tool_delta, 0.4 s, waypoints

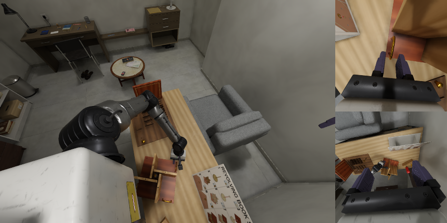R 440 274 87, 0 100 0, 32 0 -95, 94. L 63 865 137, -6 91 -42, -99 0 15, 28. Base. Head 71 58. Camera 1015, 0 85 53, 100 0 0

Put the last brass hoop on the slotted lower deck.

R500500500 L500500480500500500500 B500500500
